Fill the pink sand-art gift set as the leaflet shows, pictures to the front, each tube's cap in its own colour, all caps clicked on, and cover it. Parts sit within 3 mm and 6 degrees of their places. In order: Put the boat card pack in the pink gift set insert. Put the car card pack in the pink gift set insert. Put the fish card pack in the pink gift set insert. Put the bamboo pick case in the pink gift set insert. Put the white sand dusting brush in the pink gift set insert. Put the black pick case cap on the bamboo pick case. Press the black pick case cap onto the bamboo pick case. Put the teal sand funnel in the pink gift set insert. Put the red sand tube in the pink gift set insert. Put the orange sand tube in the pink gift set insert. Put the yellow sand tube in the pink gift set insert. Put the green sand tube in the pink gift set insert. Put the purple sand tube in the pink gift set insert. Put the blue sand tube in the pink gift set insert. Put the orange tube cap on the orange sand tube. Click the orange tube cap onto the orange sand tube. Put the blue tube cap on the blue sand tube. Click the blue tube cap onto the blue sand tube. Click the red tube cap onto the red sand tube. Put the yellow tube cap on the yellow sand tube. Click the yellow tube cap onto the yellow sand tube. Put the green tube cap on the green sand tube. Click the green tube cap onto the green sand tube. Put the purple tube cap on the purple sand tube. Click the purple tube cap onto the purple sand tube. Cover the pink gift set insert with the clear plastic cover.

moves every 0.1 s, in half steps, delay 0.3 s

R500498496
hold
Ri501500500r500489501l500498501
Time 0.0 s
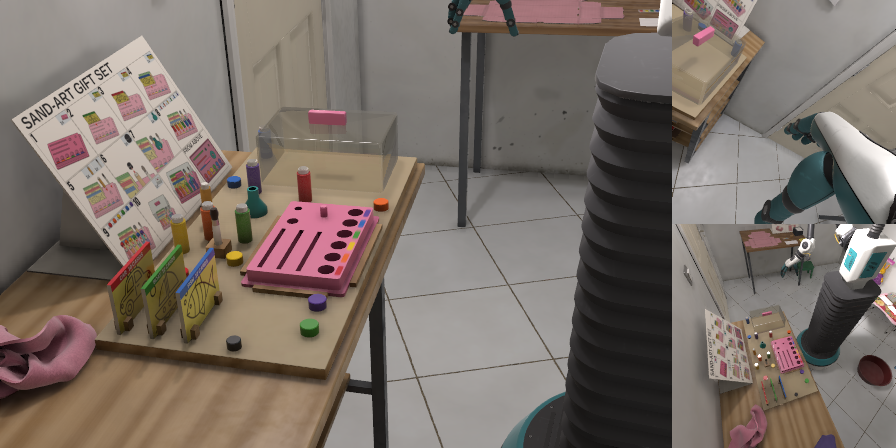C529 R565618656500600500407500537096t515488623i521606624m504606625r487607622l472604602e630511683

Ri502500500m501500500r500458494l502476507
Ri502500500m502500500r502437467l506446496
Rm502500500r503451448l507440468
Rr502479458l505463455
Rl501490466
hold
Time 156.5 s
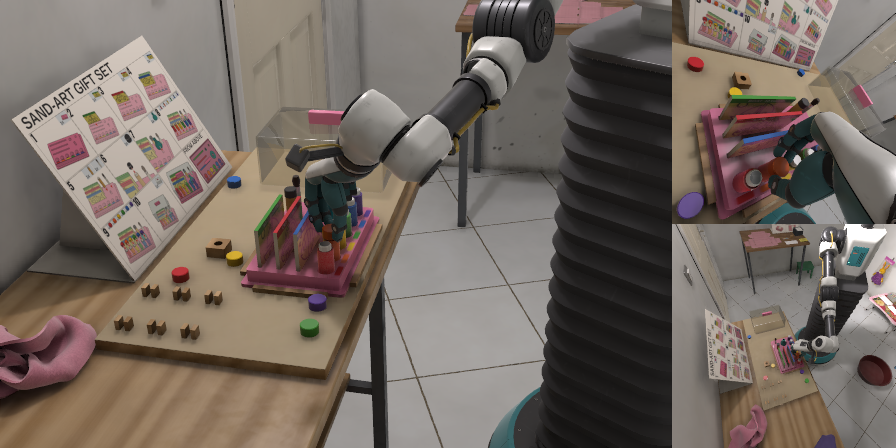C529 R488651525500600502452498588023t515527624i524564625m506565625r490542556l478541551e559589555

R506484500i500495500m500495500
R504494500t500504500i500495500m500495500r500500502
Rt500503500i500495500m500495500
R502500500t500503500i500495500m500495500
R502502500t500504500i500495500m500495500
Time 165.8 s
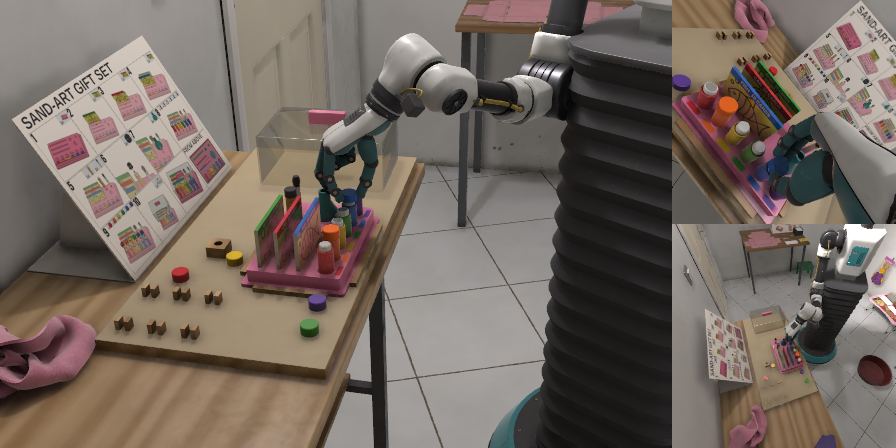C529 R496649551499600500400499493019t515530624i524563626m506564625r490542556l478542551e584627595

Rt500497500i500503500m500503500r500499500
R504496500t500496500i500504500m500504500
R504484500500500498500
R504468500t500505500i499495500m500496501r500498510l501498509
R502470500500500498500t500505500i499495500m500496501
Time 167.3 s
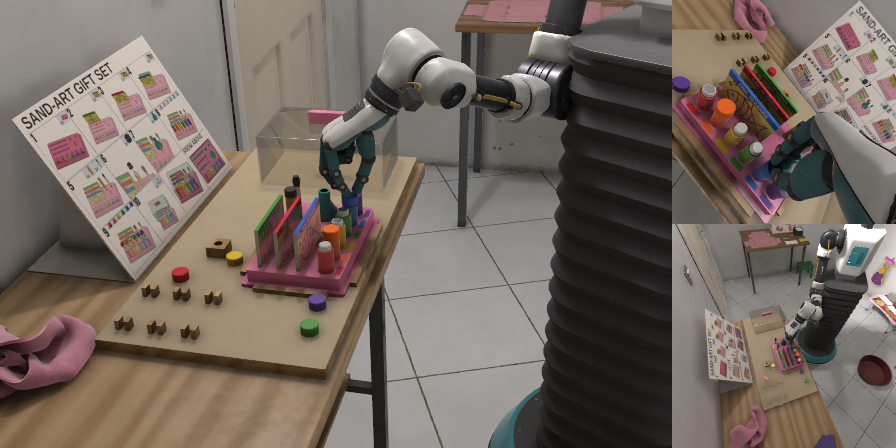C529 R496648551499600500400499493002t515536624i523552626m506554625r490540566l478539560e583627595

R504502500t500490499i500517498m500515499
R502490500t500493500i500515499m500511500
R500482498t500499500i499511500
R502484498i500500501m500499501
Ri500495502m500495501
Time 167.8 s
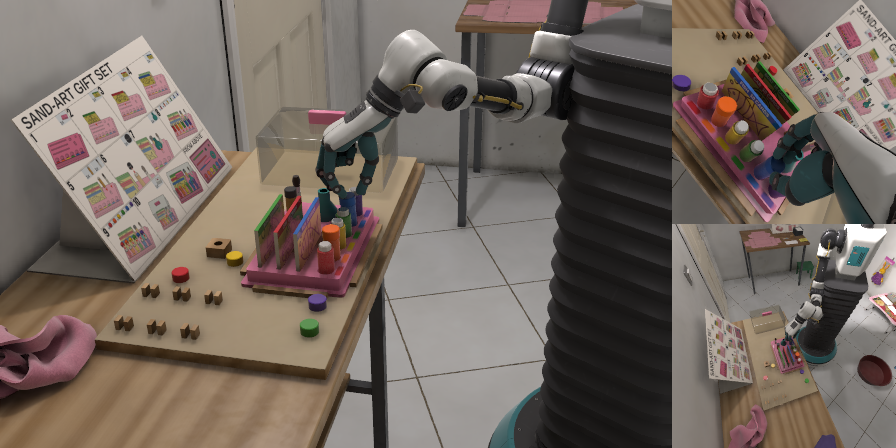C529 R496648551500600500400500493020t515530624i524564624m506565624r490540566l478539560e583627595

Rt500501500i500493501
Rm500497500
hold
R502490500t500498500i500502500m500502500
R502478500m500502500
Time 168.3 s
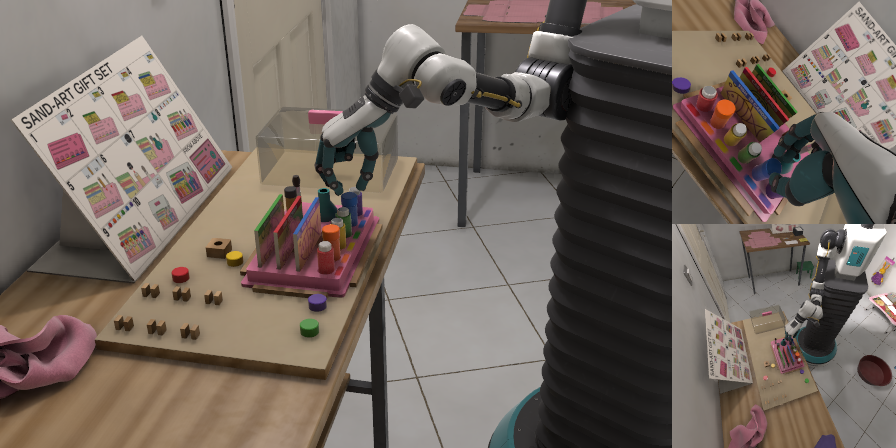C529 R496646551500600500400500493019t515530624i523564625m506564625r490540566l478539560e582627594

R502468498
R504466498
R504472500
R502484500
hold
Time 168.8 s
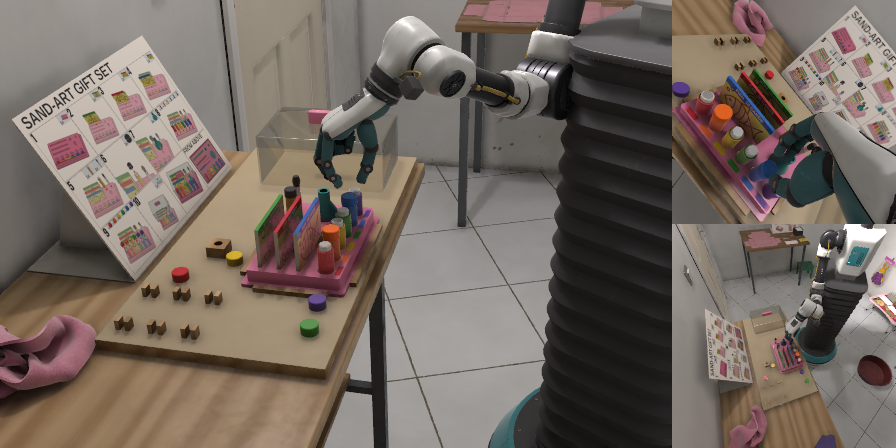C529 R496643551500600500400500493022t515529624i523565625m506565625r490540566l478539560e582627593

hold
hold
B501501499
B505506495
B511513489
B518519483
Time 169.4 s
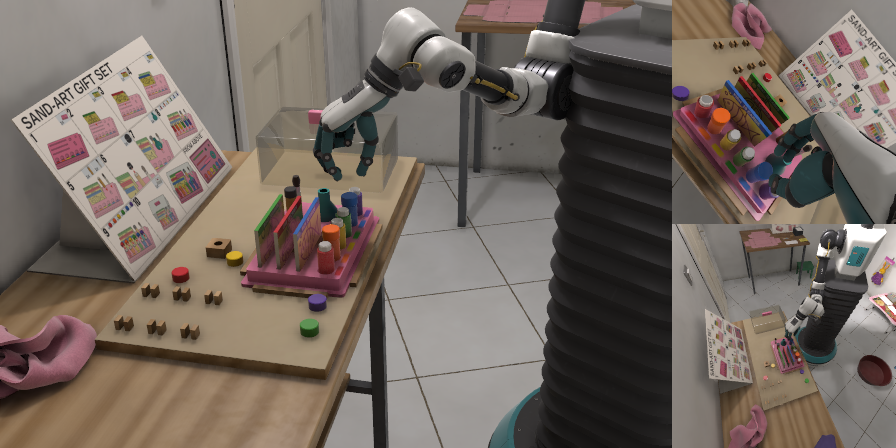C529 R496640551500600500400500493022t515528624i523565625m506565625r490540566l478539560e581626593

B524526477
B530532472
B535537467
B539540463
B542544460
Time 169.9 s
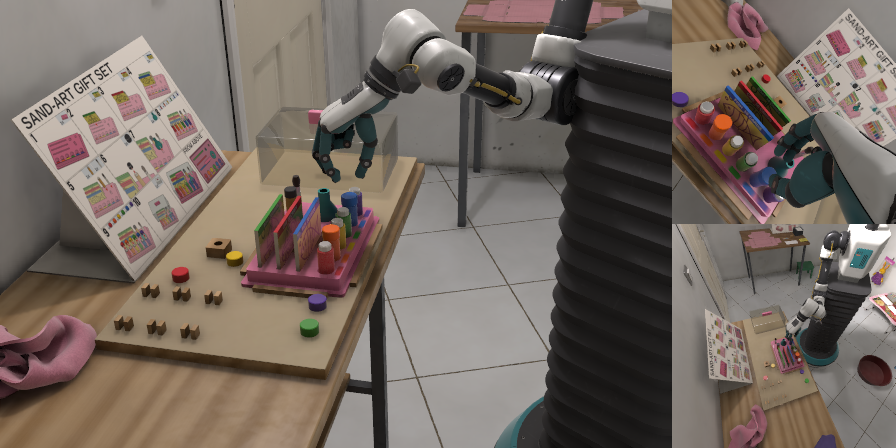C529 R495640548500600500400500498022t515528624i523565625m506565625r490540566l478539560e582626584

B545547457
B548550455
B549551454
B549551454
B548549455
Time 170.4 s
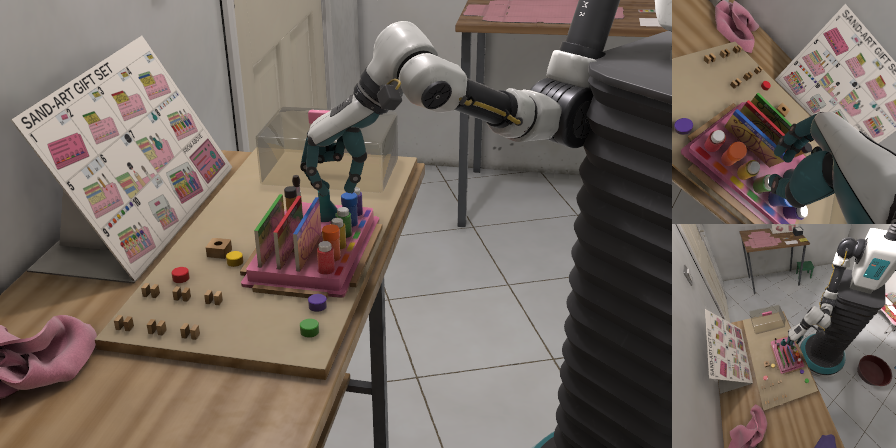C529 R490640537500600500401500512022t515528624i523565625m506565625r490540566l478539560e581626561

B547548456
B545546458
B541542461
B538539464
B532535469
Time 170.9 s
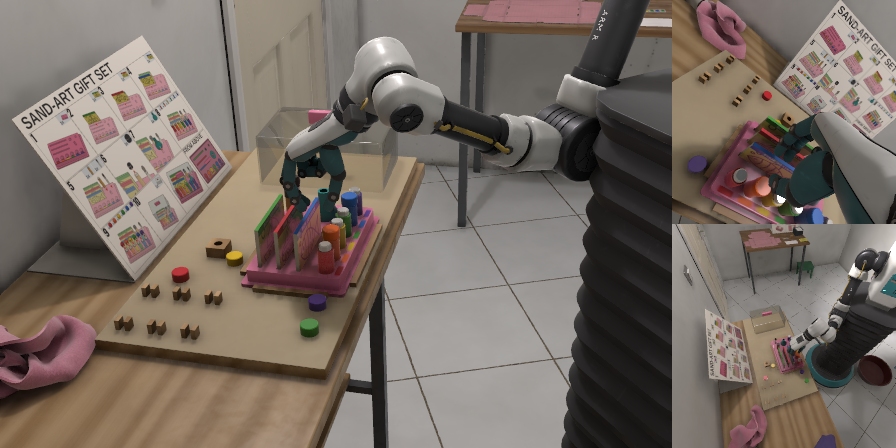C529 R482640524500600500404500529022t515528624i523565625m506565625r490540566l478539560e576626533

B527530474
B522524479
B517518484
B510511490
hold
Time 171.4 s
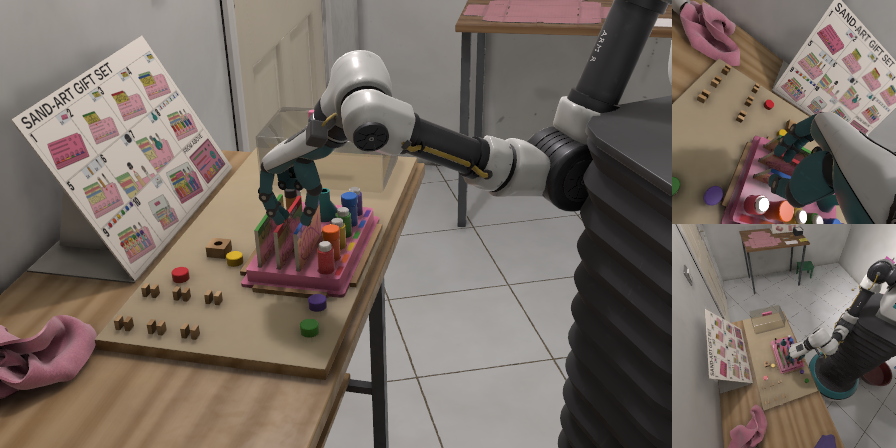C529 R475640516500600500408500540022t515528624i523565625m506565625r490540566l478539560e569626513

hold
hold
R488494504500498500500t500499500i500501500m500501500 B500500500
R468492503500494500500t500494500i500506500m500506500
R440498511500484500500t500493500i500507500m500507500
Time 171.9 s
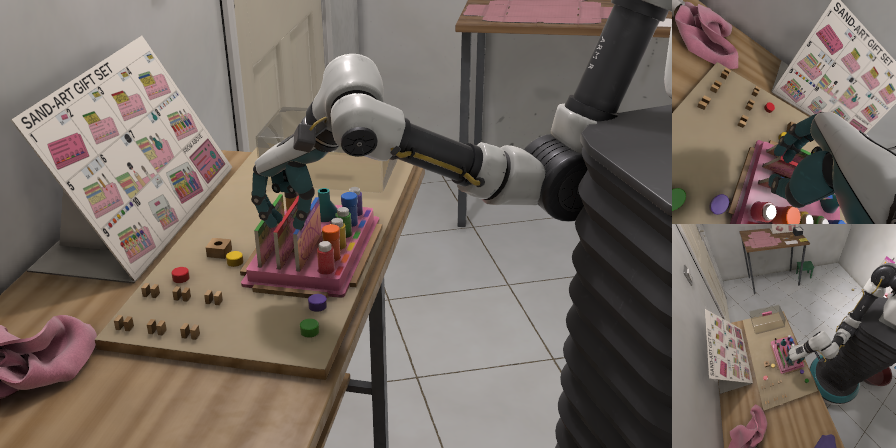C529 R473640514500600500410500544022t515528624i523565625m506565625r490540566l478539560e567626508

R420508518500474500500
R407516528500466500500
R405520530500464502500
R403524530500462502500
R407528526500464502500
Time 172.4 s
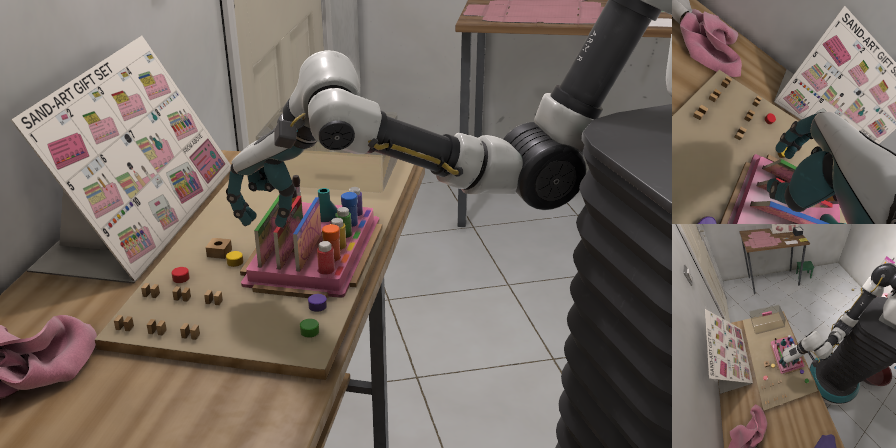C529 R463641516501600500406501534035t515522624i523572625m506572625r490540566l478539560e559623513

R411534522500464502500
R422540520500468502500
R444538517500476502500
R470532509500488504500
R490518502
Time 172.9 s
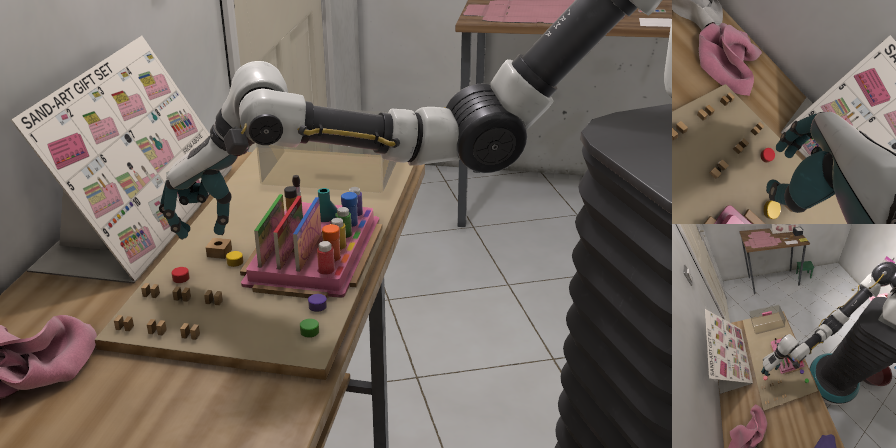C529 R439648523501600500400501504036t515521624i523572625m506573625r490540566l478539560e542612522

hold
hold
R504496498500500500500
hold
R502496500
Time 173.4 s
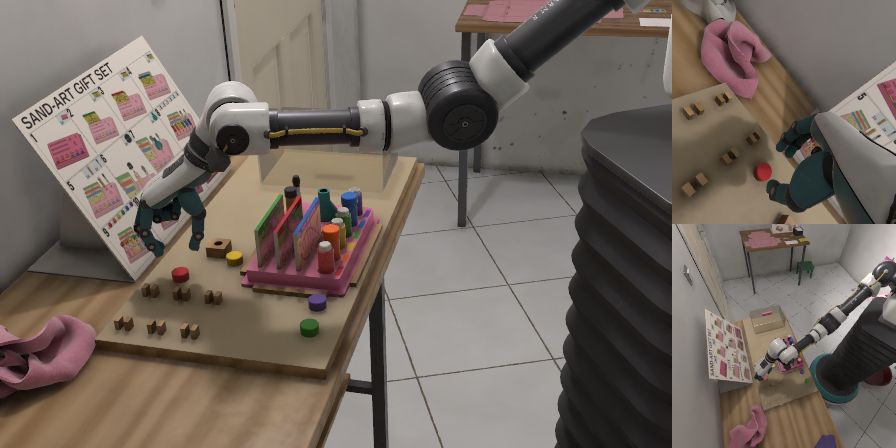C529 R430655526500600500400500493036t515521624i523572625m506573625r490540566l478539560e534604522

R502502500
R502512498
R502528498
R502540498
R502542498t500503500m500498500
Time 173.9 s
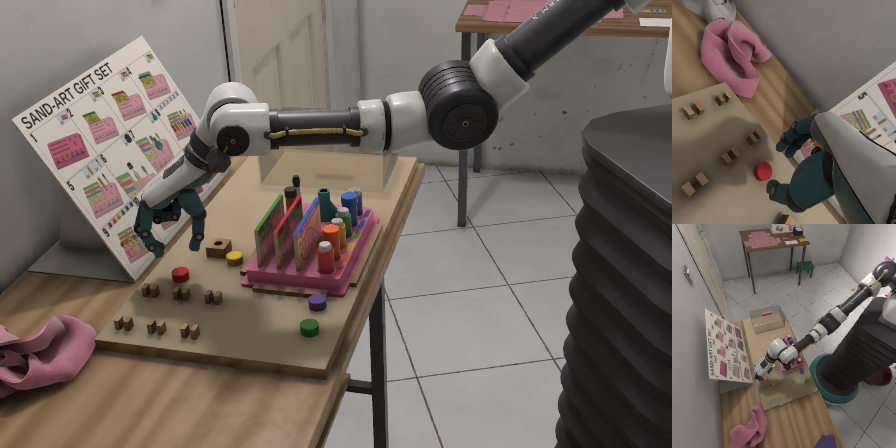C529 R430656526500600500400500493036t515521624i523572625m506573625r490540566l478539560e534604522

R502534498t501507499i500497500m500496499r500501498l501500499
R502520498t500504500i500496500m500495500r500501500l501500500
Rt500503500i500496500m500495500
R504500498t500502501i500496500m500496500r500500501
Ri500496500m500495500
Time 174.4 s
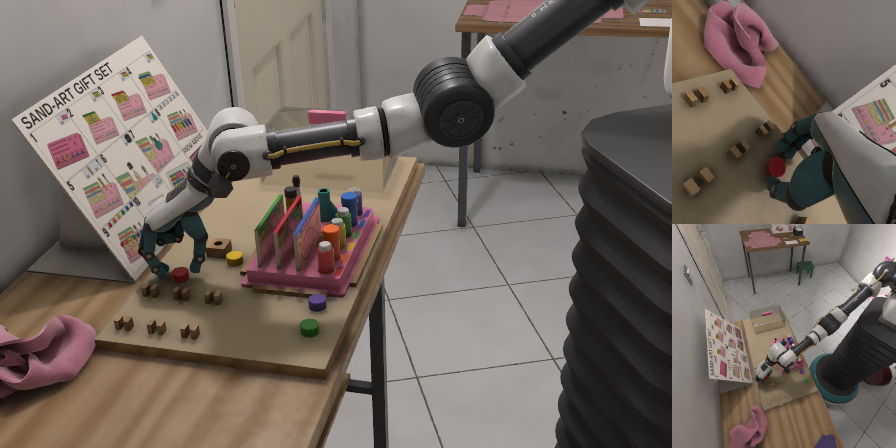C529 R430666526500600500400500493030t515526624i523571625m506570625r490540565l479539559e532602520

Rt500503500i500496500m500495500
Rt500505500i500496500m500498500
Rt499500500i500496500m500501500
Rt500503499i500499500m500498499
Rt500508498i500498499m500495498r500500498l500500499
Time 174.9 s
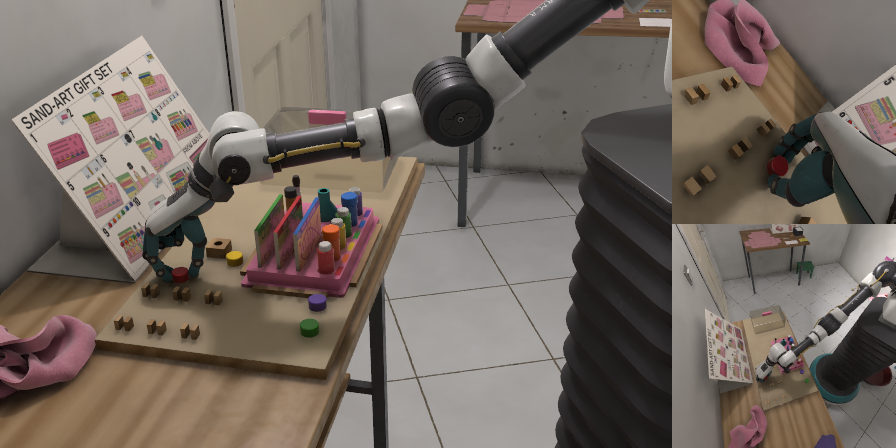C529 R430667526500600500400500493022t515527625i523565625m506563626r490540566l479539560e532602520

Rt501511497i500497498m500494498r500500497l500500497
Rr500500497
R504496498i499496499r500500497l501500497
R506494498r500500497
Ri499495499r500500497l501501498
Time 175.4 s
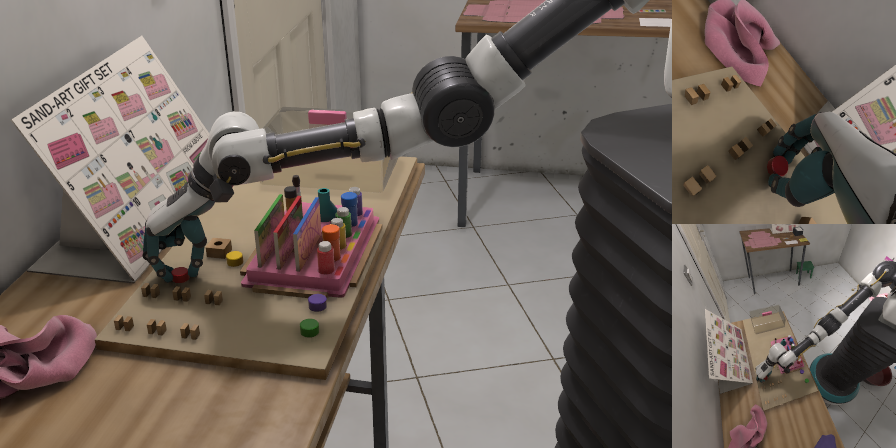C529 R430667526500600500400500493020t515529624i524564625m507563625r490540564l479539558e532602520

Rm499494498r500500497l500500498
Rt501510498l500500498
Rr500501497l500500498
R502492498l500501498
R502478498
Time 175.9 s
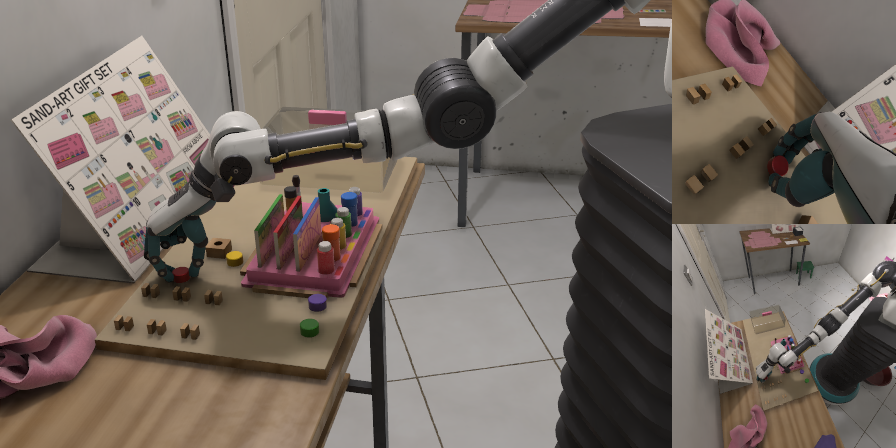C529 R431666526500600500400500493019t515529624i524564625m506563625r490540560l479540554e533603520

R506460498500498500500
R522440497500494500500r500501499l500501499
R540430493500488500500
R558426491500484500500t501511497i499495499r500501499
R576428488500478500500t501512497i499494499m500494498r499501499
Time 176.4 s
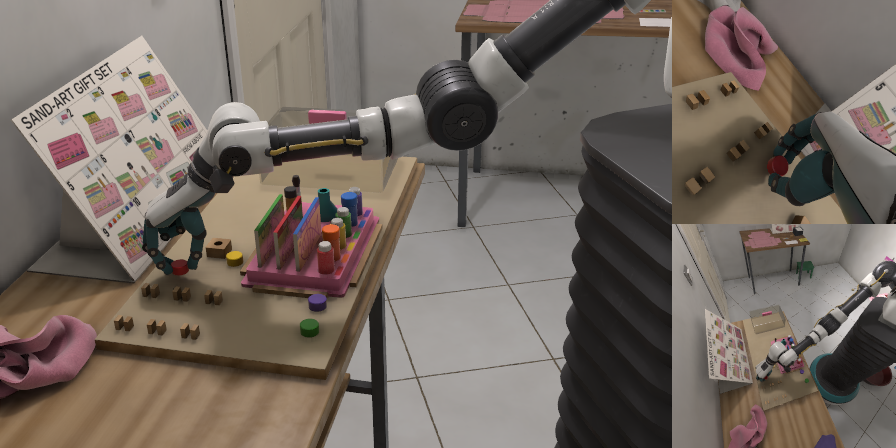C529 R431663526500600500400500493019t515529624i524564625m506563625r490541557l479541552e534604521

R592434484500474500500t501513496
R600440482500472500500i499494498
R604448480498472498500r500501500
R608456481498472498500
R614468481498470498500
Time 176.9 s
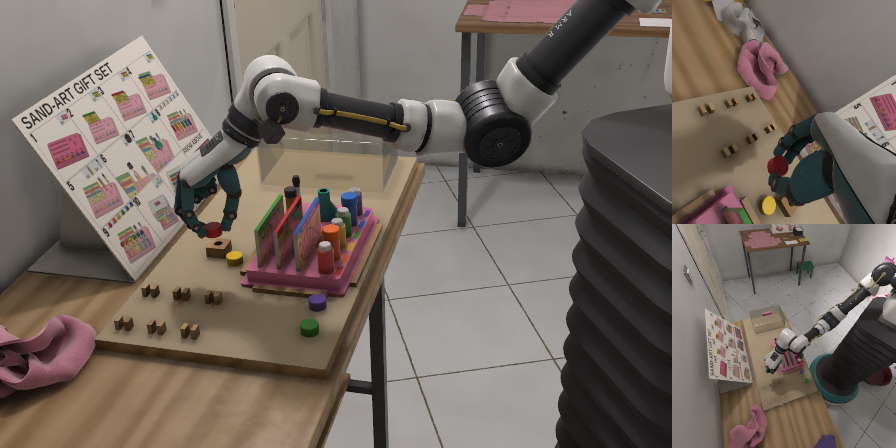C529 R445647524499600500402499478019t515529624i524564625m506563625r490542556l478542551e547615529

R617482479500470498500
R609502479500472498500
R590530482498476500500
R564548487498482500500
R534550493498490498500
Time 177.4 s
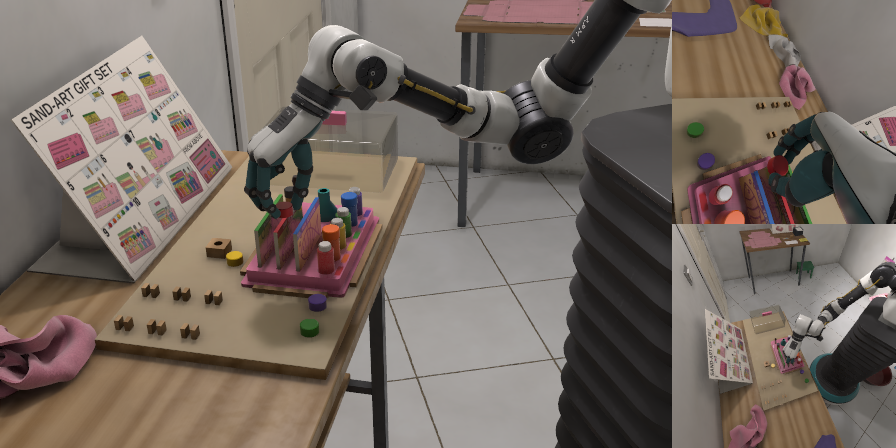C529 R475637519499600500412499453019t516530624i524564625m506563625r490543556l478542551e565621544

R510538496
hold
R500504498
hold
R502498498
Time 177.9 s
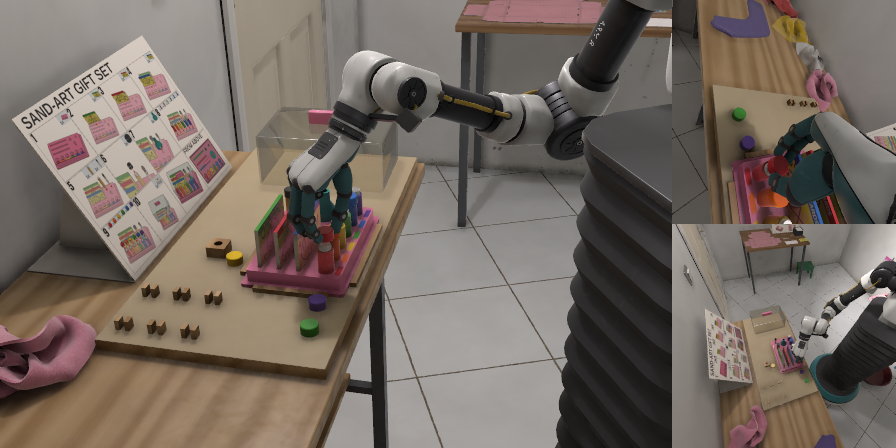C529 R486648517499600499417499444019t516530624i524564625m506563625r490543556l478542551e579623550

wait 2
R498498496
hold
Rt500512497i499493498m500493497
R500498498
hold
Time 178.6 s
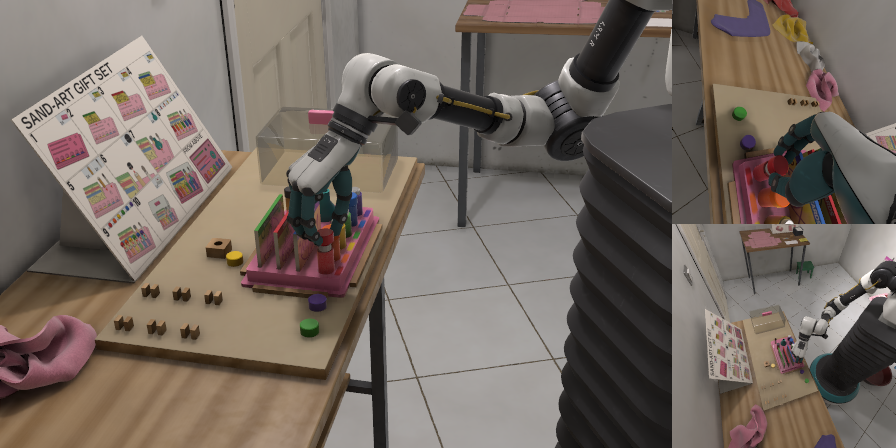C529 R486648517499600499417499444019t516530624i524564625m506563625r490543556l478542551e579623549

R500498498
hold
R500504498
R500512498
R502516498
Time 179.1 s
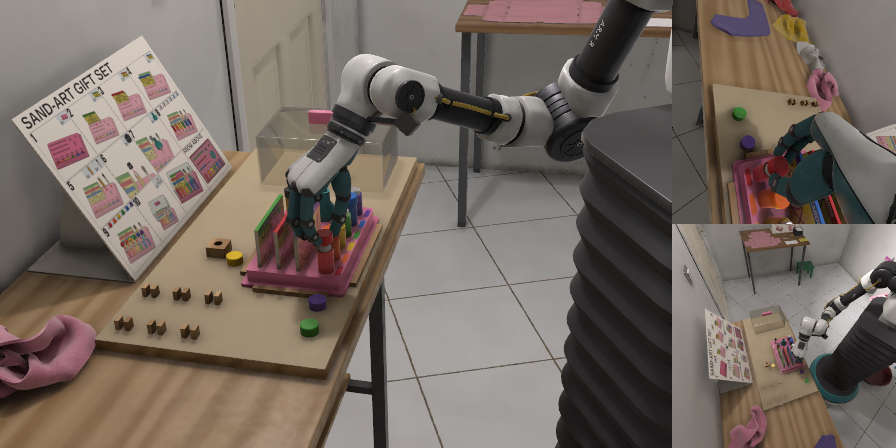C529 R486648517499600499417499444019t515529624i524563625m506563625r490543556l478542551e579624549

R502512498502500502500t500510497i499495498m500495498
R500506498t500504499i500498499m500498499
Rt500499500i500501500m500501500
R500500498t500497500i500503500m500503500
R500498498t500496500i500504500m500504500
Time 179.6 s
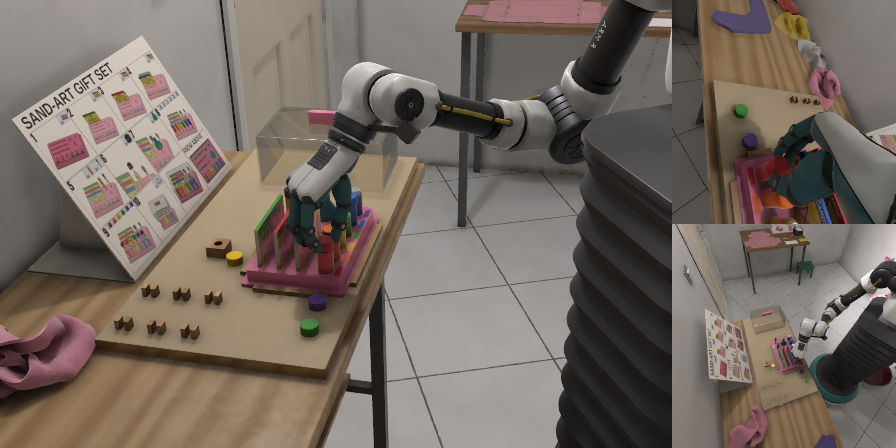C529 R486651517498600499417498444019t515529624i524563625m506562625r490543556l478542551e580624548

R502484498500500498500
R504470498502500496500t500506500i500497501m500496500r500497510l501497509
R504470498t500506500i500497501m500496500
R502482498t500506500i500496500m500495500
R500494498t500505500i500494500m500495500
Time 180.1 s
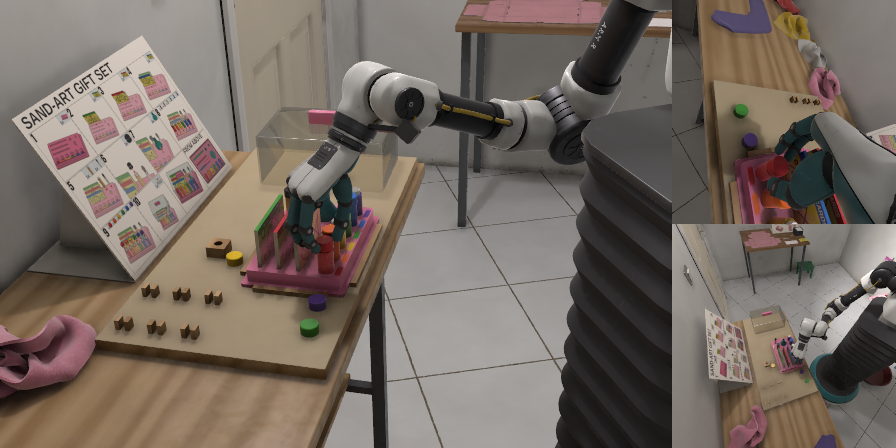C529 R486651517499600499417499444027t515525624i524567625m506567625r490543556l478542551e580624548

Rt500504500
R500500498t500504500i500495500m500495500
R500502498t500504500i500494500m500495500
R502508498t500504500i500494500m500495500
R502514498t500505500i500494500m500495500
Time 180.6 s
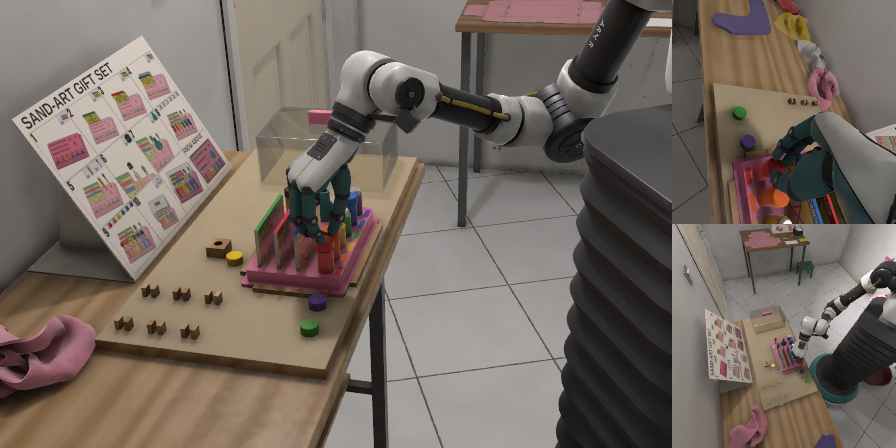C529 R486647517500600500417500444010t515534624i524560626m506558625r490540566l479539560e578624548

R502524500t500505500i500495500
R504532500t500498500i500503500m500506500
R504522500t500492499i500512500m500511500
R502508500t500491499i500514499
R500498502t500494499i500516498
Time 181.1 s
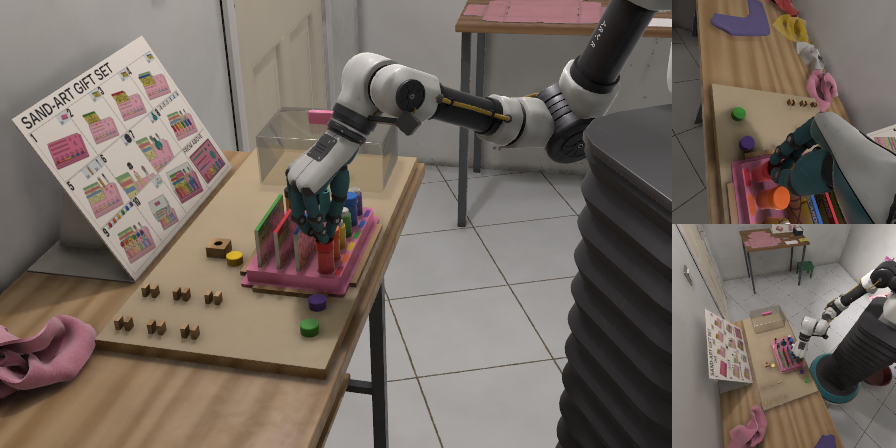C529 R486647516499600500417499444000t515537625i524553626m506552625r490540566l479539560e579624548

R500490502t500499500i500514498
R502486498i500505499
Ri500497501
Ri500494502
hold
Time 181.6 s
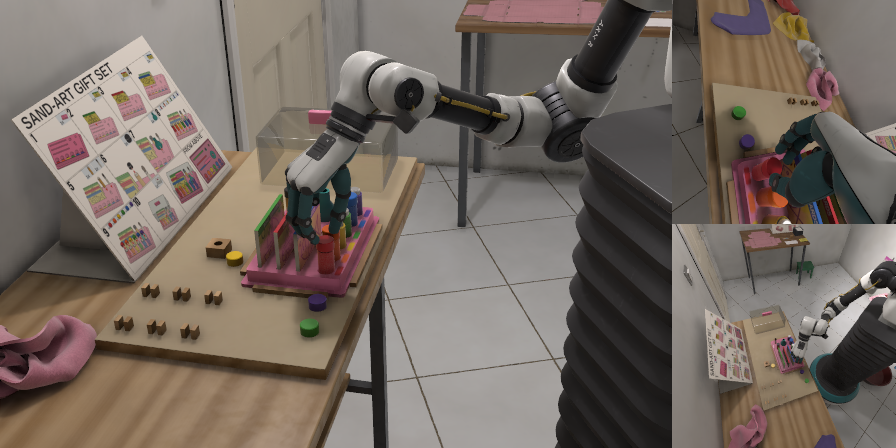C529 R486647517500600500417500444021t515530624i523569624m506562625r490540566l479539560e578624549

Ri500497500
R498490500500498500500t500499500i501500500m500502500
R494476502i500501500
R476460511500492500500i500501500
R447456527500484500500
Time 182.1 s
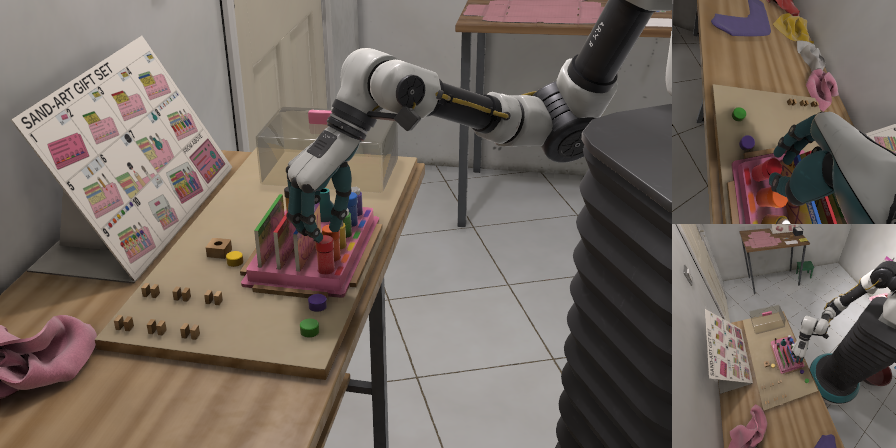C529 R486646517500600500417500444018t515530624i523564625m506563625r490540566l479539560e578623549

R419462540500478500500t500491500i500508500m500509500
R403482548500476500500
R401502550500476500500
R405520548500476502500t500498500
R415534542500476502500
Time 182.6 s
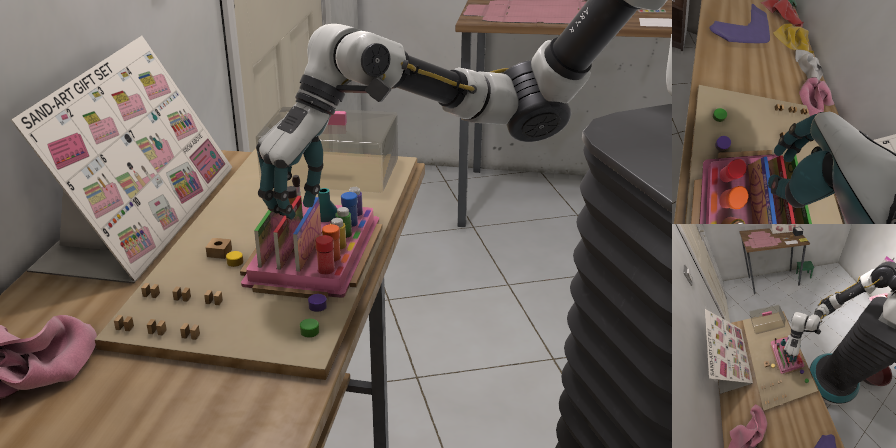C529 R474638523500600500425500434029t515525624i524569626m506569625r490540566l479539560e567617554

R429552534500478502500
R447562527500482502500
R470560515
R490546506502496502500
R502526498
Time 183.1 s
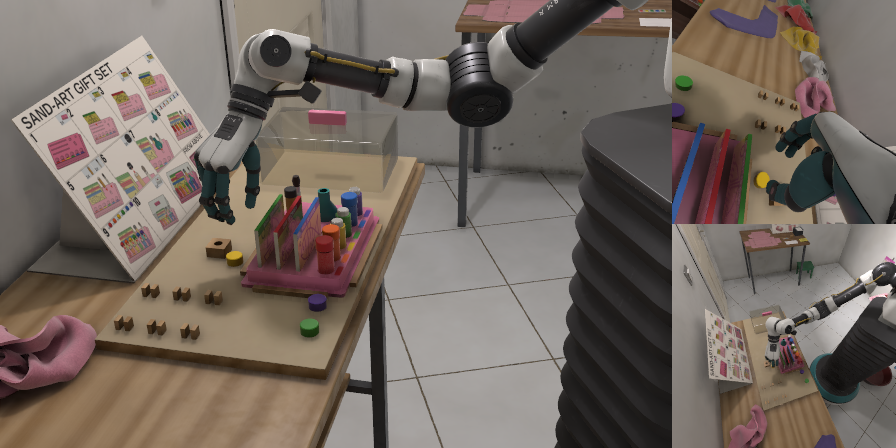C529 R452647534500600499439500421037t515521624i524572626m506573625r490540566l479539560e545607548

R504508498
hold
R504498498500500500500
hold
R504502498
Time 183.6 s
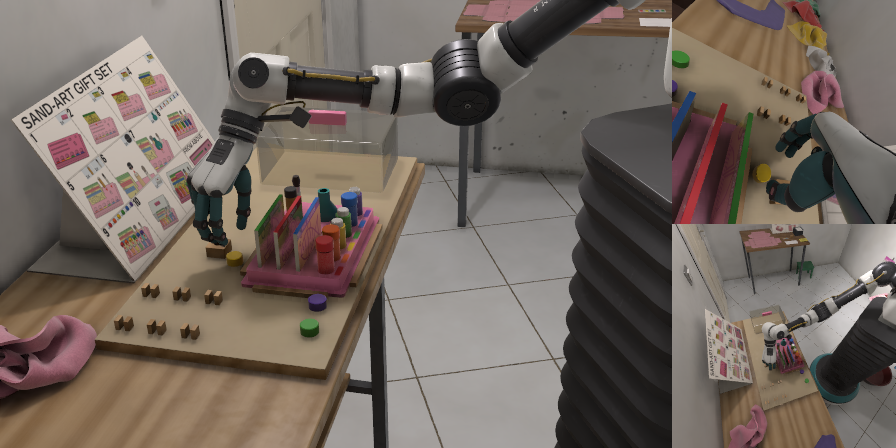C529 R450655535500600500442500419037t515521624i524572626m506573625r490540566l479539560e540604543

R504512500
R506528500
R504538498
R504542498t500503500i500498500m500499500
R502534498t501508499i500496499m500497499r500500499l500501498
R502520498t500505500i500494500m500495500r500500501l500501500
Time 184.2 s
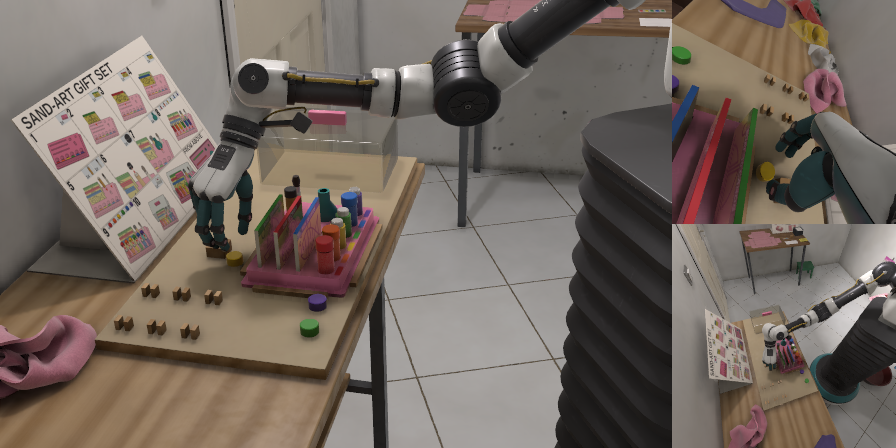C529 R450659536500600500442500419037t515521624i524572626m506573625r490540566l479539560e540604543

R502506498t500504500m500495500r500500501
Rt500502500i500496500m500496500l500500501
Rt500503500i500495500m500495500
R504496500500502498500t500503500i500495500m500496500
Rt500499500i500500499m500496500
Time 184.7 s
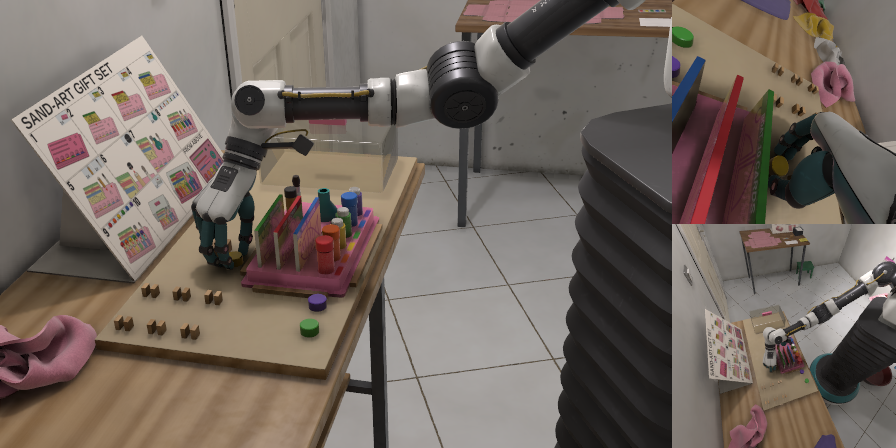C529 R450667535500600500442500419026t515527624i524567625m506569625r490540566l479540559e538604540

R502496498500500500500i500501500m500495500
Ri500501500m500495500
Rt500506499i500497500m500499499r500500499
Rt500512498i499494499m500499499r500500497l501500498
Rt501514497i499494499m500497498
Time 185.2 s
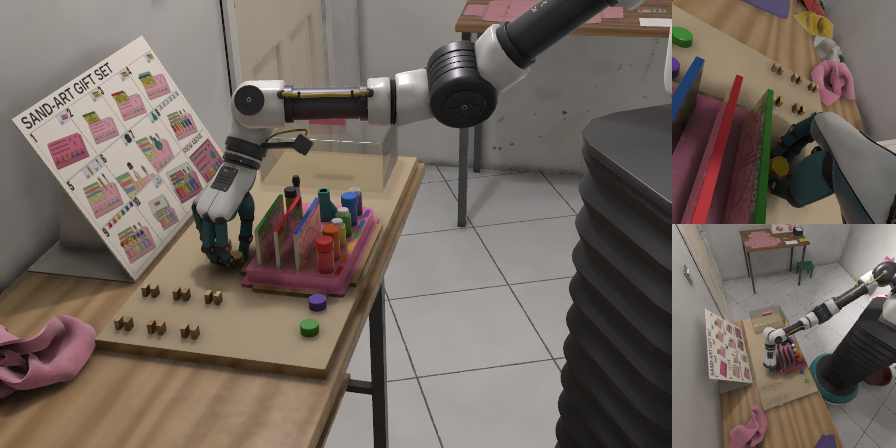C529 R450667536501600500441500419022t515527624i524564625m506563625r490540567l478539560e538604540

R506496500t501510498i499496499m500496498r500500497l501500497
Rt501508498r500500497
R506496500r500500497l501500498
Rr500500497l500500498
hold
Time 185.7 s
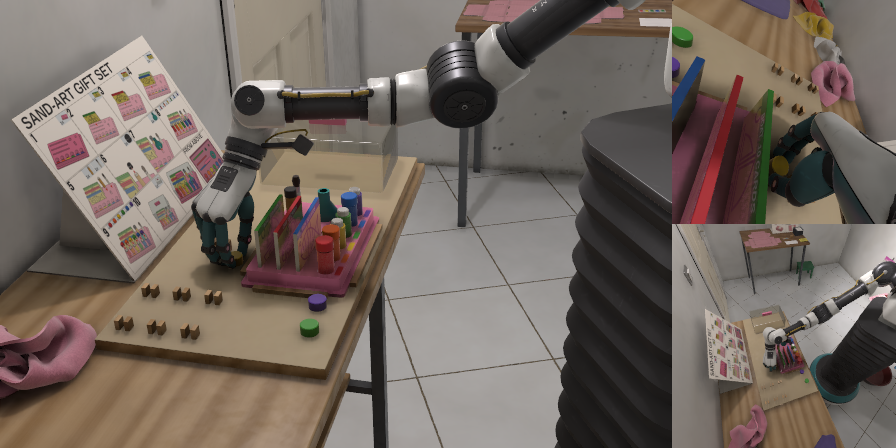C529 R450666536500600500441500419019t515529624i524563626m506563625r490540564l479539558e538604540

Rt500508498r500501497l500500498
R504492498
R504478498500504500500r500501497l500501498
R504460498500510500500
R506446498502522500500
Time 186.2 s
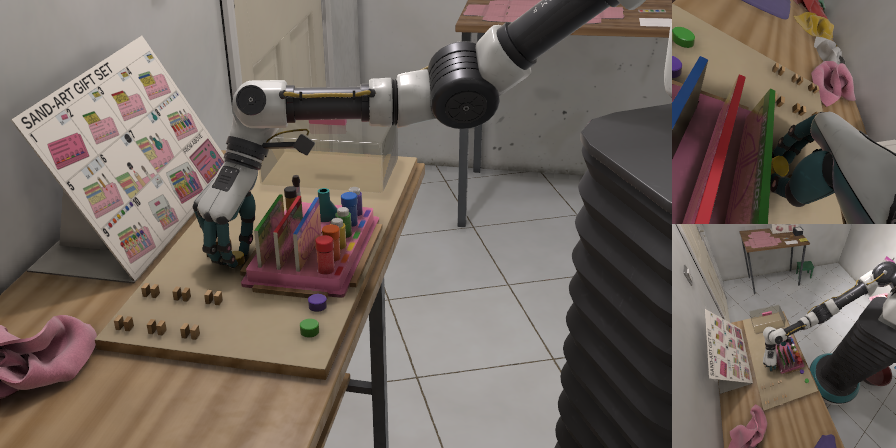C529 R450667536500600500441500419020t515529624i524563626m506563625r490540560l479540554e539604541

R510442498500532500500r500501499l500501499
R514444498500538500500
R516448498500540500500t501510497i499495498r500501499l500501499
R518450496500542500500t501511497m500495498r499502499
R518452496500542502500t501512497i499494498m500494498
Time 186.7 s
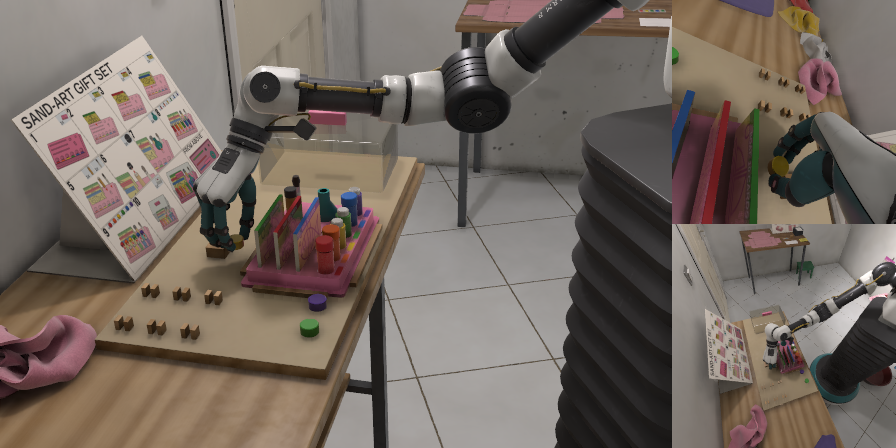C529 R451658536500600500431500428020t515529624i524563626m506563625r490541557l478541552e545608545

R522452497500540502500
R524454497500540500500
R528456497500540500500
R530458497500540500500
R532458497500542500500
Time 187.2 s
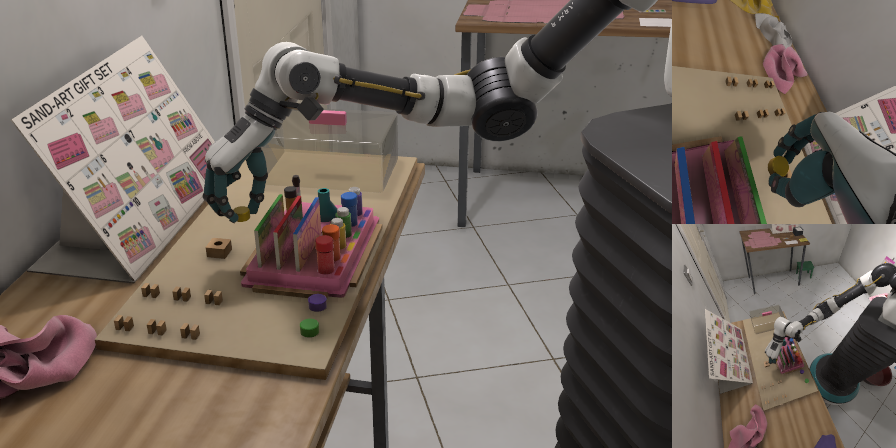C529 R455646536499600500410499456019t515529624i523563625m506563625r490543556l478542551e555614548

R532460497500540500500
R536464495500540500500
R538466495500540500500
R540470495500540498500
R542472497500540498500
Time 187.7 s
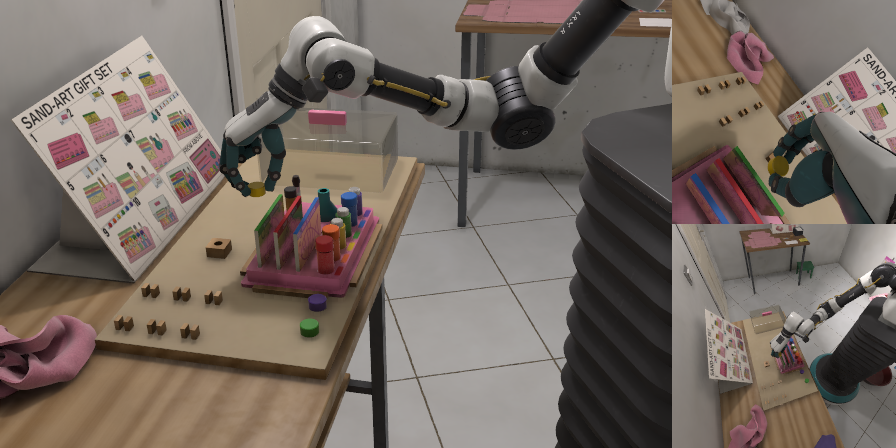C529 R462636535499600500401499490019t515529624i523563625m506563625r490543556l478542551e561617548

R544478497500540498500
R546482495502542500500
R548488495502540500500
R548494495500540500500
R548504495500540498500
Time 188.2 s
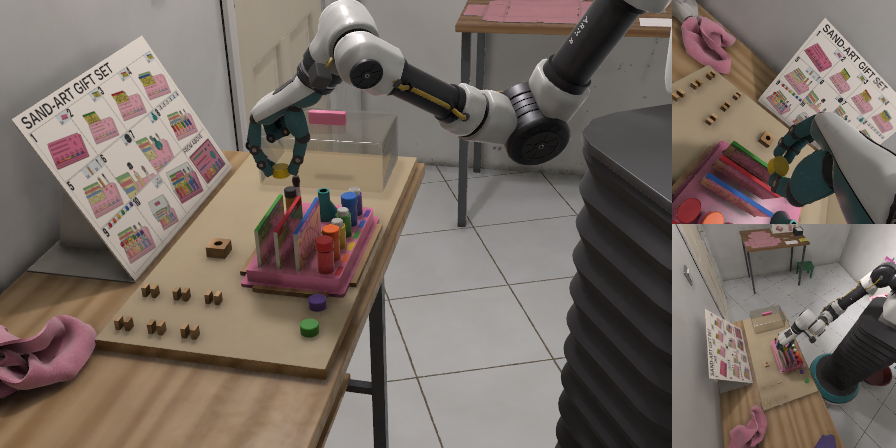C529 R472629535499600499403499524019t515529624i523563625m506563625r490543556l478542551e564622542

R546514495500540498500
R540524495502540498500
R534532497502540500500
R528538497500540500500
R522542497500540498500t500508498i500496499m500496498
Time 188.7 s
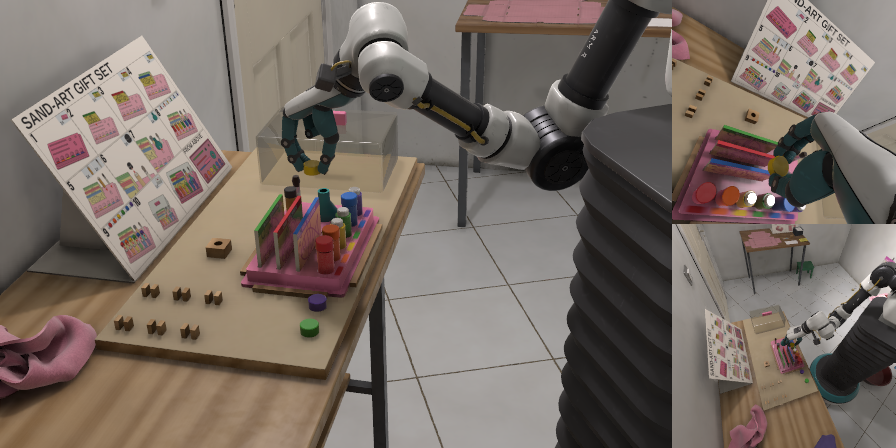C529 R484629534499600500417499556019t515529624i523563625m506563625r490543556l478542551e570627530

R516544496500538498500
R512548496502534500500
R506548498502522500500
R504540498500512500500
R502524498
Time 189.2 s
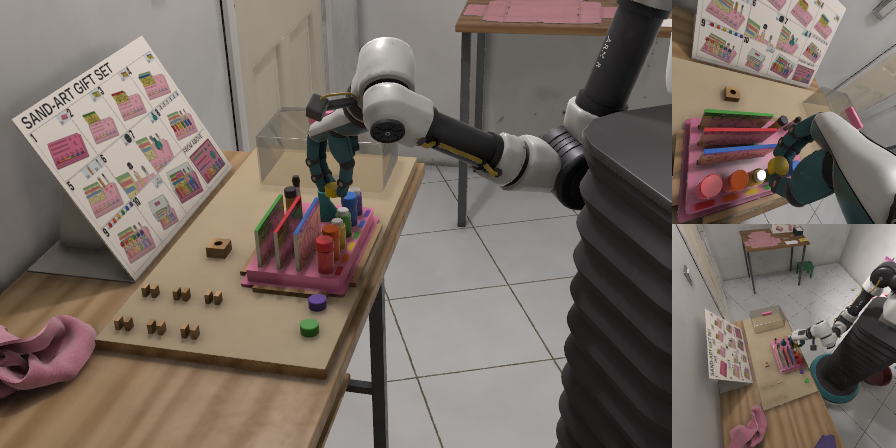C529 R490638534499600500439499579019t515529624i524563625m506563625r490543556l478542551e575629520

R502508498500502500500
hold
hold
hold
hold
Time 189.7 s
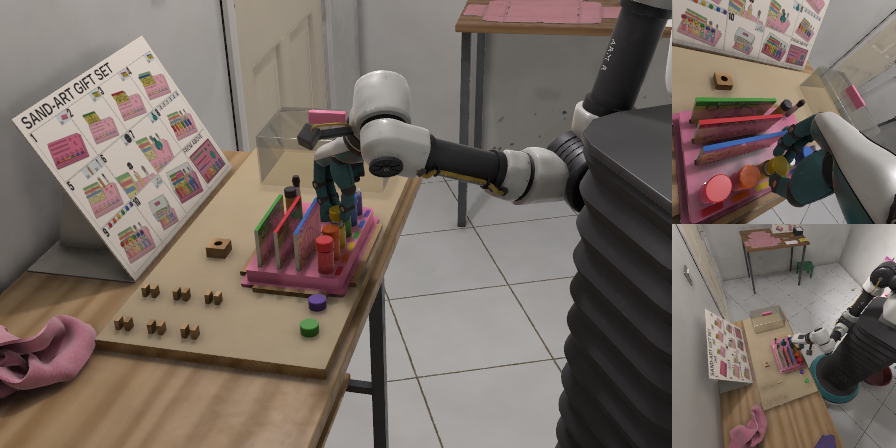C529 R491648534499600501451499587019t515529624i524563625m506563625r490543556l478542551e578630518

R500496498
R498496498
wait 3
R500506498
R500514496502500502500
R502518496
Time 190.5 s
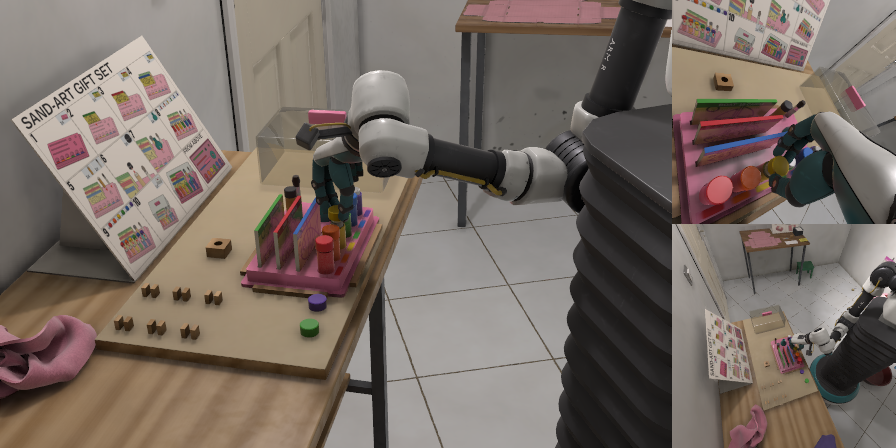C529 R491648534499600501451499587019t515529624i524563625m506563625r490543556l478542551e578630517

R502512498t501506499i499497499m500497499
R502504498500500500500t500502500i500499500m500499500
Rt500499500i500501500m500501500
Rt500497500i500503500m500503500
R500498498t500497500i500504500m500504500
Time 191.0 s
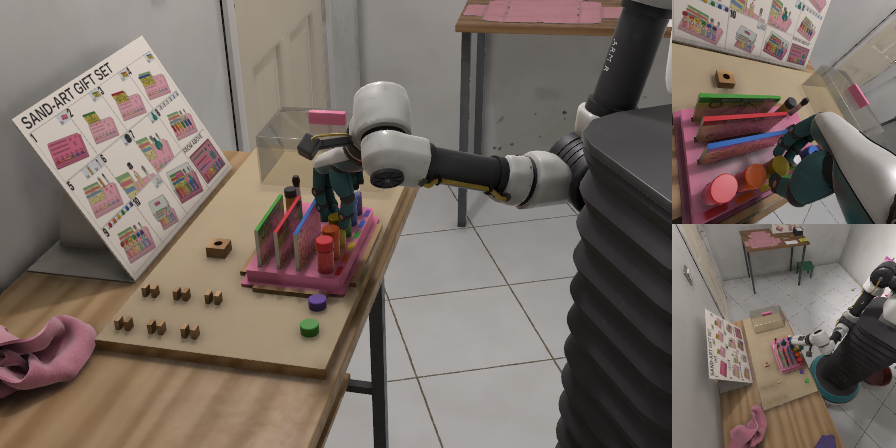C529 R491651534498600502451498587020t515528624i524563625m506563625r490543556l478542551e579630517

R502484498498500498500
R502468496t500506500i500495500m500495500r501497510l501497509
R502470496498500498500i499495500m500495500
Rt500506500i499495500m500495500r500498508
Rt500505500i500495500m500495500
